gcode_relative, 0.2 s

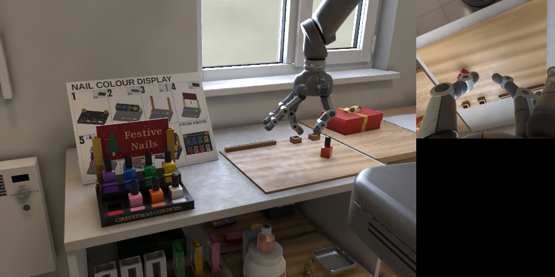R 691 -58 923, 0 0 -100, 24 97 0, 28, tips 0 -27 175, 30 124 157, 0 24 178, -30 123 158. Camera -232 450 1260, 92 -20 -34, -21 -98 -1

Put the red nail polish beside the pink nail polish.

G91 G1 X12.8 Y-44.0 Z-1.7 A0.0 B0.1 C-2.3 S28.2
